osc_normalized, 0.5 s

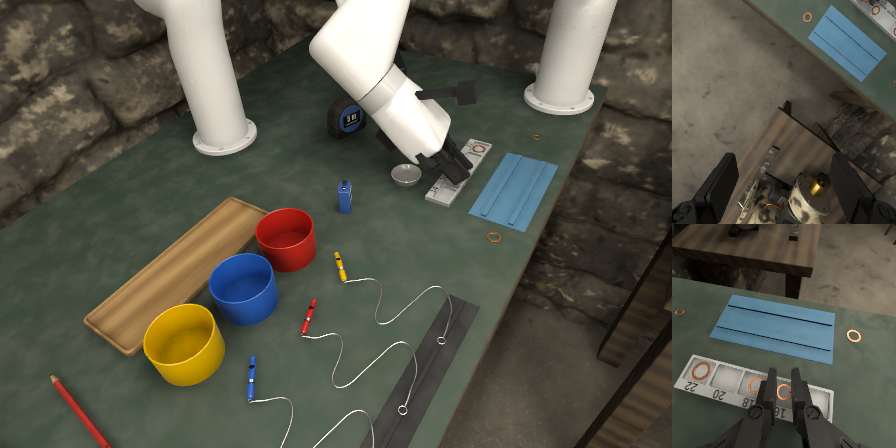R 281 61 39, 31 64 -70, 91 -43 0, 15. L 453 324 229, 6 -15 -99, -100 2 -7, 89. Camera 834 -130 470, -72 0 -69, 8 99 -9

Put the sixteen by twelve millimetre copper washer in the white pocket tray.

[0.002, -0.007, -0.011, 0.000, 0.007, 0.000, 0.72, 0.000, 0.000, 0.000, 0.000, 0.000, 0.000, -1.00]
